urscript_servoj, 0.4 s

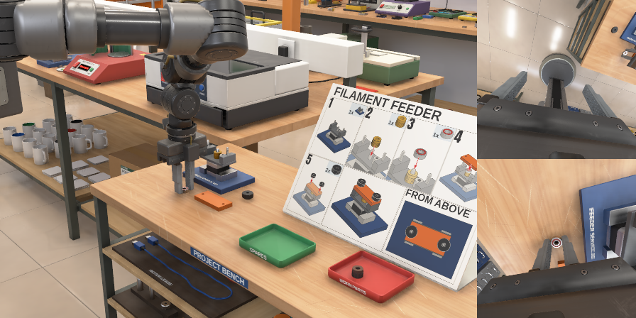R joints 88 34 -118 107 -63 -10 76, 464 -257 14, 0 0 -100, 100 -10 0, 22. L joints 127 18 -96 129 -71 31 -156, 373 104 333, 0 0 -100, 0 -100 0, 110. Torso joints 790. Base. Camera -421 -1260 596, 68 64 -36, 68 -73 -1
servoj([1.5335, 0.6015, -2.0511, 1.8707, -1.0979, -0.1724, 1.3341]) # right
rq_move(204) # right
servoj([2.2237, 0.3147, -1.6768, 2.2444, -1.2375, 0.5415, -2.7220]) # left
rq_move(0) # left
set_torso([0.790])
set_base([0.000, 0.000, 0.0000])

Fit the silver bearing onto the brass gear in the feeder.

servoj([1.5528, 0.6064, -2.0441, 1.8894, -1.1138, -0.1609, 1.3481]) # right
rq_move(255) # right
servoj([2.2238, 0.3151, -1.6765, 2.2456, -1.2373, 0.5413, -2.7211]) # left
set_base([0.000, 0.000, -0.0002])
